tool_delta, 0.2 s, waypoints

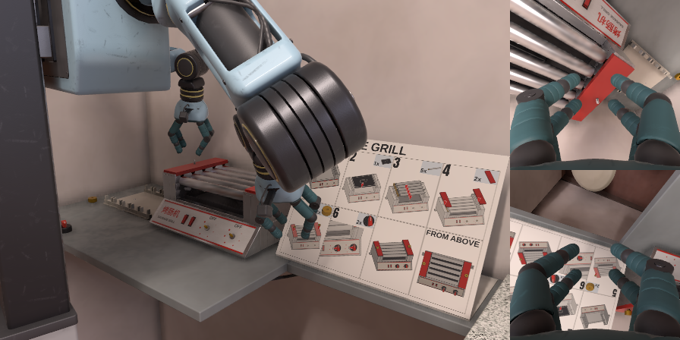R 68 303 788, 28 89 37, -92 13 38, 36, tips 19 -26 131, 19 26 131, -19 26 131, -19 -26 131. L -173 233 1189, -9 97 22, -99 -11 11, 35, tips 18 26 131, 19 -25 131, -19 -25 131, -19 25 131. Base. Camera 445, 0 24 97, 100 1 0

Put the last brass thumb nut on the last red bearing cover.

R500500500500500500501t500500500i500500500m500500500r500500500 L482568529482495541501t500500500i500499500m500500500r500501500 B500500500
